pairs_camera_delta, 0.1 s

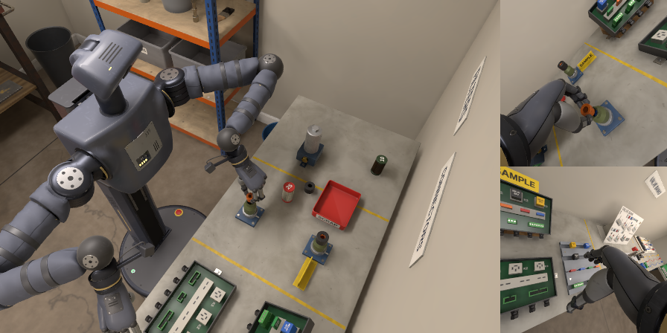R -278 373 845, 0 59 81, 35 76 -55, 96, tips 15 -12 123, 21 106 124, 4 106 125, -13 107 122, -28 104 102. L 1 98 1177, 0 58 81, -74 -55 39, 19, tips 15 -30 124, 24 -64 125, 6 -63 125, -10 -43 56, -22 -41 51. Base. Camera 1141, 0 -59 -81

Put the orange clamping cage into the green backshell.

R: position x=+0 y=-1 z=+0 | L: position x=-1 y=+3 z=+0 rotation rx=-0.1 ry=+0.0 rz=-0.1 grip=-15 thumb thumb_x=+3 thumb_y=-23 thumb_z=-8 index index_x=-2 index_y=+13 index_z=-4 middle middle_x=+0 middle_y=+10 middle_z=-4 ring ring_x=+0 ring_y=+0 ring_z=+0 little little_x=+1 little_y=+1 little_z=+1 | base forward=+0 left=+0 turn_left=+0.0
